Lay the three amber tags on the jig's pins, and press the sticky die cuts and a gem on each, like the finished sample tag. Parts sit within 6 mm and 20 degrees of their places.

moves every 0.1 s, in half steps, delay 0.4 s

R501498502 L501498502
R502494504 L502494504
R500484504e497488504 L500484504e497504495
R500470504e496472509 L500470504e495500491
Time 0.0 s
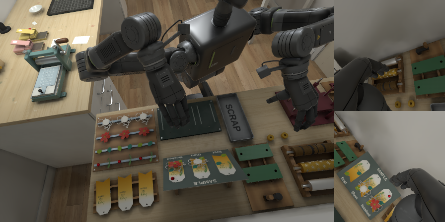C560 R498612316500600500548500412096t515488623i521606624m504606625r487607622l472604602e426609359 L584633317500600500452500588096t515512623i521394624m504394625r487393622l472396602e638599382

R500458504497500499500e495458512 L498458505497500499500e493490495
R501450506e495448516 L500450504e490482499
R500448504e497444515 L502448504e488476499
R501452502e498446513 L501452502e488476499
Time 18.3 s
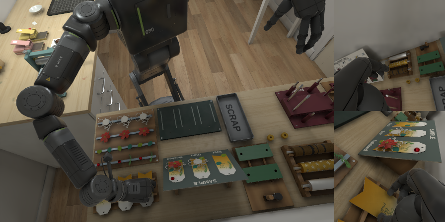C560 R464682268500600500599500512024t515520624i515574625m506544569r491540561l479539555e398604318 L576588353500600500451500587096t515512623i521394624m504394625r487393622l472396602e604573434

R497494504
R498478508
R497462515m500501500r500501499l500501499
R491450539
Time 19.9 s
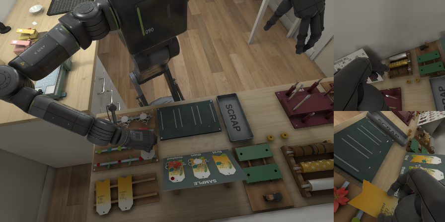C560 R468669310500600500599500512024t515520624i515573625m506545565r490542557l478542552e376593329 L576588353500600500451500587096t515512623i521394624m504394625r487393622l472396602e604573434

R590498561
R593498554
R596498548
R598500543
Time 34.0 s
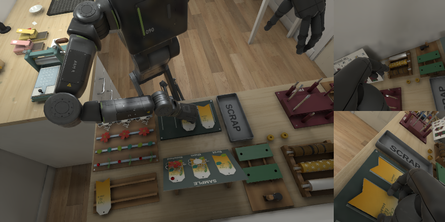C560 R510682343499600507599500513024t515519624i515573625m506544565r490541558l478541552e415609315 L576588353500600500451500587096t515512623i521394624m504394625r487393622l472396602e604573434

Rl500499503
Ri500506500m500500504r500500504
Rl500500502
Rr500500502
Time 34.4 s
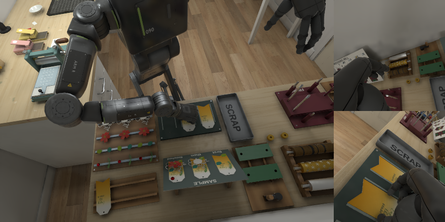C560 R510683343499600507599500513028t515517624i515575625m506544569r490540560l478540554e415610315 L576588353500600500451500587096t515512623i521394624m504394625r487393622l472396602e604573434

hold
Rl501500501
hold
Rl501500501
Rl500499501
hold
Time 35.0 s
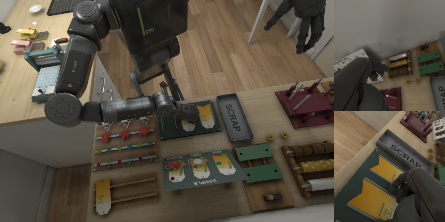C560 R510683343499600507599500513038t515510624i515583625m506544574r490540566l479540558e415610315 L576588353500600500451500587096t515512623i521394624m504394625r487393622l472396602e604573434

R499496503
R496490502t500501500i500498500
R487472500i500499500
R472454495
R446450488
R421458484500498500500e419454514
R402468478498498501500e402452525
R398476475
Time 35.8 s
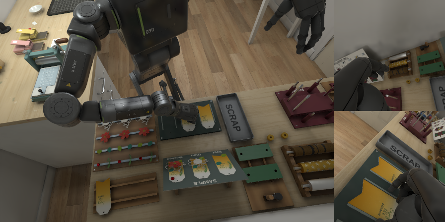C560 R509680343499600507599500513037t515511624i515582625m506544574r490540566l478539559e414609315 L576588353500600500451500587096t515512623i521394624m504394625r487393622l472396602e604573434

R396484472500498500500
R399490468498498501500
R400494465497498499500
R400498463498496501500
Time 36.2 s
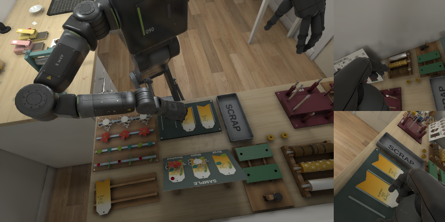C560 R494672339499600506599500514037t515511624i515582625m506544574r490540566l478539559e398600317 L576588353500600500451500587096t515512623i521394624m504394625r487393622l472396602e604573434

R401500456498496501500
R405500451
R408498447498498501500
R411498441498496501500
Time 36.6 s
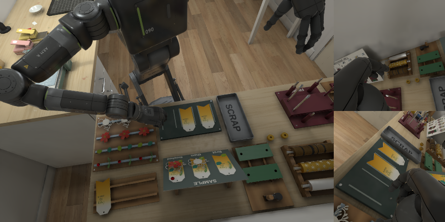C560 R472669332500600505599499515037t515511624i515582625m506544574r490540566l478539559e376595329 L576588353500600500451500587096t515512623i521394624m504394625r487393622l472396602e604573434

R416500436
R420500432498498501500
R427498423496498500500
R435498417
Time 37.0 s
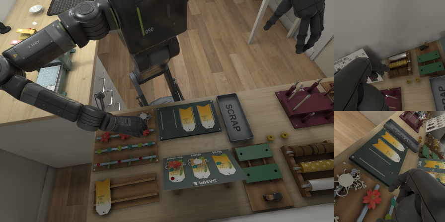C560 R452669322500600504599500516037t515511624i515582625m506544574r490540566l478539559e364592342 L575588353500600500451500587096t515512623i521394624m504394625r487393622l472396602e604573434

R444498412498496501500
R452500406498496501500
R465500401e539506450
R473500399498498501500e551506443
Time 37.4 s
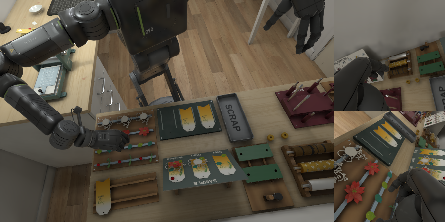C560 R435669307500600502598499518037t515511624i515582625m506544574r490540566l478539559e360591347 L575588353500600500451500587096t515512623i521394624m504394625r487393622l472396602e604573434

R483500398e561510440
R492506405e570518440
R500516416496498502500e575522441
R503524437
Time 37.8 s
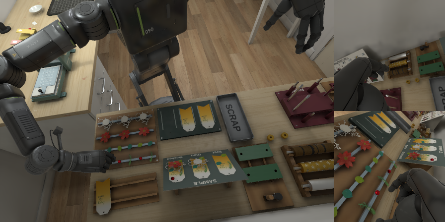C560 R424670288501600502598499520037t515511624i515582625m506544574r490540566l478539559e366592340 L575588353500600500451500587096t515512623i521394624m504394625r487393622l472396602e604573434

R501530461
R501530481
R500518496
hold
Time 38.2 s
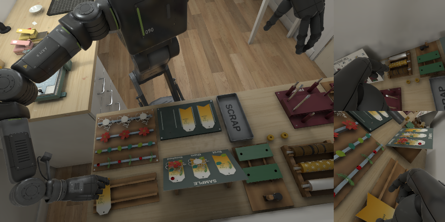C560 R422671267501600501598499522037t515511624i515582625m506544574r490540566l478539559e380596326 L575588353500600500451500587096t515512623i521394624m504394625r487393622l472396602e604573434

hold
hold
hold
hold
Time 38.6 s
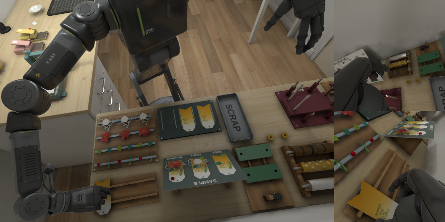C560 R422677261500600500598500522037t515511624i515582625m506544574r490540566l478539559e389601322 L576588353500600500451500587096t515512623i521394624m504394625r487393622l472396602e604573434

R504496503
hold
hold
R502496504
hold
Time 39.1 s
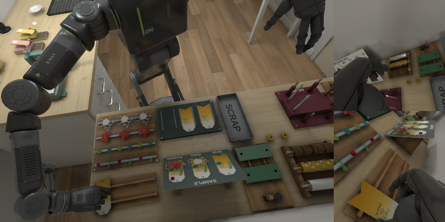C560 R422677261500600500598500522037t515511624i515582625m506544574r490540566l478539559e389601322 L576588353500600500451500587096t515512623i521394624m504394625r487393622l472396602e604573434

hold
R499510503
R499522503
R502522504
R501514502
R499508503
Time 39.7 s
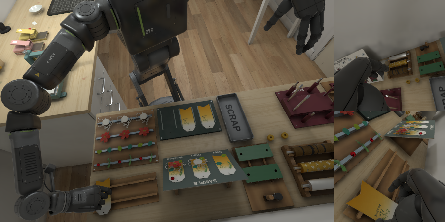C560 R423677261500600500598500522037t515511624i515582625m506544574r490540566l478539559e389600322 L576588353500600500451500587096t515512623i521394624m504394625r487393622l472396602e604573434

R499504503
hold
hold
R502498504t500502500i500497500
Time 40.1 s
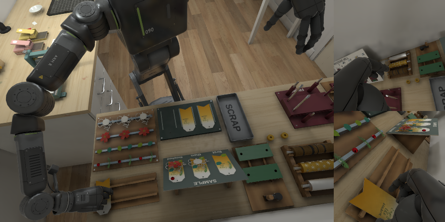C560 R423682261500600500598500522037t515511624i515582625m506544574r490540566l478539559e390603321 L576588353500600500451500587096t515512623i521394624m504394625r487393622l472396602e604573434

Rt500505500i500495500
Ri500495500
Rt500504500i500495500
Ri501497500m500500499
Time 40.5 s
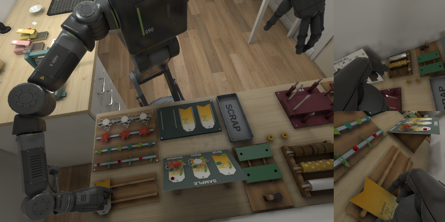C560 R422683261500600500598500522037t515511624i515582625m506544574r490540566l478539559e391604321 L576588353500600500451500587096t515512623i521394624m504394625r487393622l472396602e604573434

R499498503t500506500i501494500m500500497r500500497l501501498
hold
Rt500507499i500492499m500500497r500500497l501501497
Rt500507499i500492499m500500497r500500497
Rt500507499i500493499m500500497l500500498
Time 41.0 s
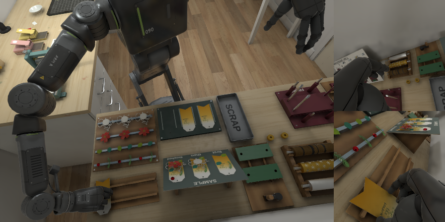C560 R423683261500600500598500522031t515514624i515578625m506544574r490540566l478539559e391604321 L576588353500600500451500587096t515512623i521394624m504394625r487393622l472396602e604573434

Rm500500497r500500497l500500498
Rm500500497l500500498
Rm500500497r500501497l500501498
R501498502l500501498
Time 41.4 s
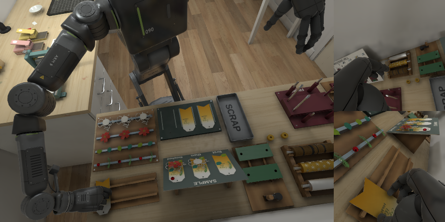C560 R423682261500600500598500522024t515519624i515573625m506544570r490540562l479540556e391604321 L576588353500600500451500587096t515512623i521394624m504394625r487393622l472396602e604573434

R501496502
R499492503
R498476508m500501499r500501499
R499460519
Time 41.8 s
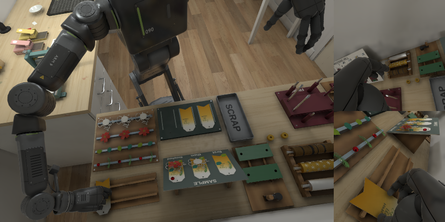C560 R423682261500600500598500522024t515519624i515573625m506544566r490541559l478541553e391604321 L576588353500600500451500587096t515512623i521394624m504394625r487393622l472396602e604573434

R497448545500502500500
R497448574
R500458598500502500500
R507472610
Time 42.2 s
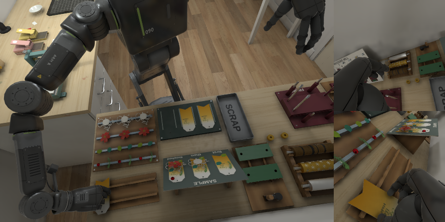C560 R422680262500600500598500522024t515519624i515573625m506544565r490542557l478541552e389602322 L576588353500600500451500587096t515512623i521394624m504394625r487393622l472396602e604573434

R516484614501502497500
R527490613502502499500
R538494609502502499500
R548496606500502500500
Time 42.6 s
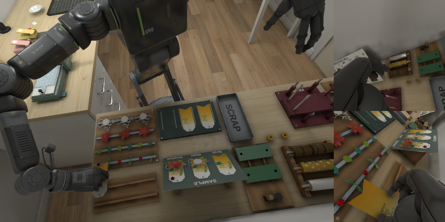C560 R422671278499600500598501520025t515519624i515573625m506545564r490542557l478541552e373594333 L575588353500600500451500587096t515512623i521394624m504394625r487393622l472396602e604573434

R559498600502504499500
R568498593
R578498585502502499500
R586498579500502500500
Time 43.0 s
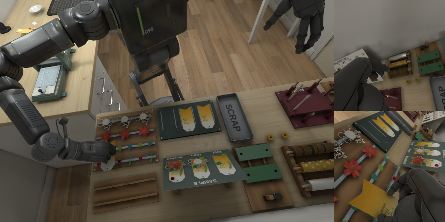C560 R428669301500600500598500518025t515519624i515573625m506545564r490542557l478541552e361591346 L575588353500600500451500587096t515512623i521394624m504394625r487393622l472396602e604573434

R592498569500504500500
R595498562
R600498555502504499500
R604500551e565522426
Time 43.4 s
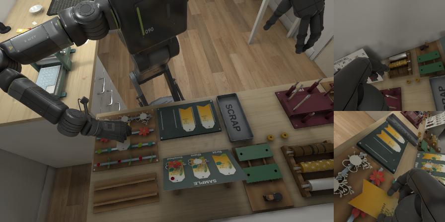C560 R442669320500600500599500516025t515519624i515573625m506545564r490542557l478541552e358590350 L575588353500600500451500587096t515512623i521394624m504394625r487393622l472396602e604573434

R602506543
R600512535499502498500
R589522530499504498500
R570528521
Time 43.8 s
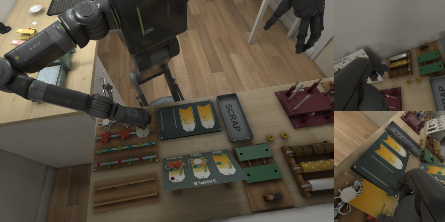C560 R462669332500600500599500514025t515519624i515573625m506545564r490542557l478541552e366594340 L575588353500600500451500587096t515512623i521394624m504394625r487393622l472396602e604573434

R545532512
R522530507
R506518503
hold
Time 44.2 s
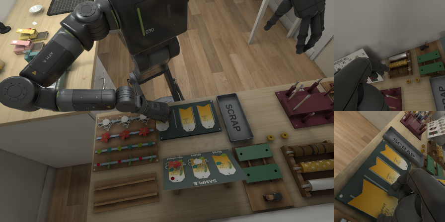C560 R482673339500600500599500513025t515519624i515573625m506545564r490542557l478541552e383601325 L576588353500600500451500587096t515512623i521394624m504394625r487393622l472396602e604573434

hold
hold
R500500500
hold
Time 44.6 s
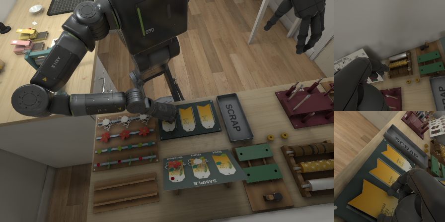C560 R487678341500600500599500512025t515519624i515573625m506545564r490542557l478541552e390606322 L576588353500600500451500587096t515512623i521394624m504394625r487393622l472396602e604573434

R500504500508500502500
R502512495521500505500
R505514493522500504500
R503514496513500502500
R500512500
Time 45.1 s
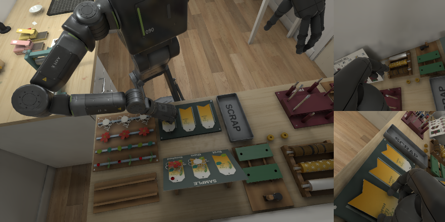C560 R487679341500600500599500512025t515519624i515573625m506545564r490542557l478541552e390606322 L576588353500600500451500587096t515512623i521394624m504394625r487393622l472396602e604573434

R498508501
R499504503t501504500i501496500m500500501r500500501
Rt500499500i500502500m500499504r500498502l500500502
Rt500493500i500508500m500500506r500499506l501498505
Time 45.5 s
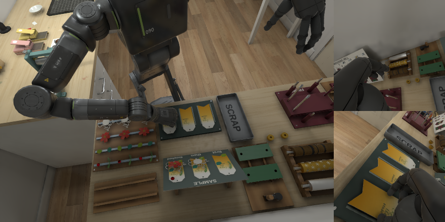C560 R487682340497599512599501513025t515519624i515573625m506545564r490542557l478541552e393606321 L576588353500600500451500587096t515512623i521394624m504394625r487393622l472396602e604573434

Rt500491500i500510500m500500506r500499505l500499504
Rm500500506
Ri500504500m500499504r500500502l500500502
Rr500500502
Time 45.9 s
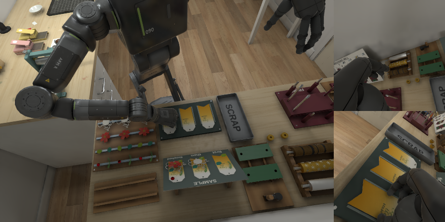C560 R487683340497599512599501513025t515519624i515574625m506544567r490541559l478541553e393607321 L576588353500600500451500587096t515512623i521394624m504394625r487393622l472396602e604573434

Rr500500502
Rr500500502l500500501
hold
hold
Rl501499501
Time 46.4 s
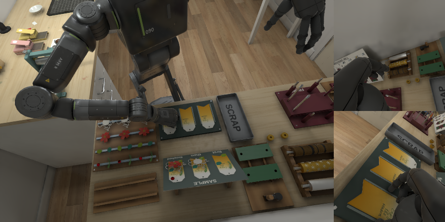C560 R487683340497599512599501513038t515510624i515583625m506543574r490540564l478540558e393607321 L576588353500600500451500587096t515512623i521394624m504394625r487393622l472396602e604573434

hold
R497500499
hold
hold
R499498503
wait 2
R498496501
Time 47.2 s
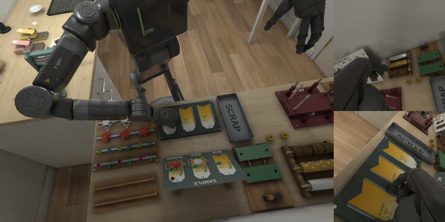C560 R487683340497599512599501513038t515510624i515583625m506543574r490540566l479539560e393607321 L576588353500600500451500587096t515512623i521394624m504394625r487393622l472396602e604573434

R498492501
R500486500
R501480502
R499468503e496480497
R499456503
R500452500
R498454501
